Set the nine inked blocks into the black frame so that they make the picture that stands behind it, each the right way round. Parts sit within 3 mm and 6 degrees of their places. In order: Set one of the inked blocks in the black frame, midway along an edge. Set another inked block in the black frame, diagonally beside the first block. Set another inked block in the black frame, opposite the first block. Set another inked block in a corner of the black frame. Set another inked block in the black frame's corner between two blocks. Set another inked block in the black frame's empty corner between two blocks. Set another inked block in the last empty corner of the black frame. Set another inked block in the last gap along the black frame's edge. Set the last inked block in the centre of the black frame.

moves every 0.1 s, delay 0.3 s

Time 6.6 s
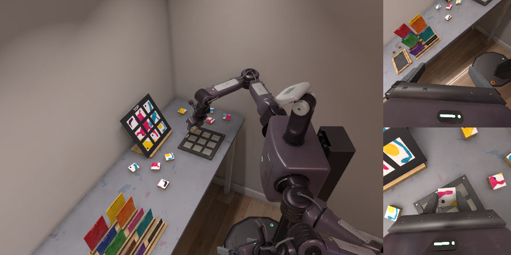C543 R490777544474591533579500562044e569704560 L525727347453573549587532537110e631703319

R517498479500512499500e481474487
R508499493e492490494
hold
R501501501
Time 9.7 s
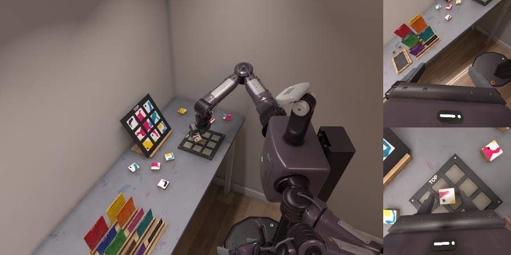C543 R497783535484592535592500540063e559692555 L525727346453573549587532537110e631704319

R501507500499500500460
R501502500500500501460
R501499500500500501500
R501499500500500500460
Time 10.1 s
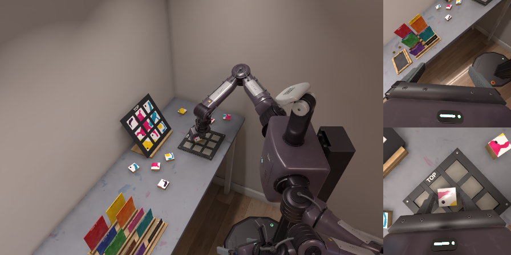C543 R496789535484592536591499541063e556694554 L525727347453573549587532537110e631704319

R501499500500500500490
R501499500500500500490
R501495500500500500490
R501490500
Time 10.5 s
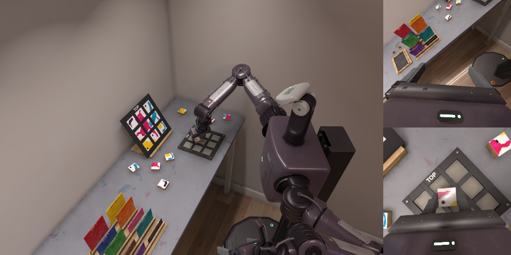C543 R496790535484592536591500541045e556694554 L525727347453573549587532537110e631704319

R501486499
R503483497500501500500e502492499
R509482490500505500500e497487495
R515484480500510500500
R523487468500516500500e478478481
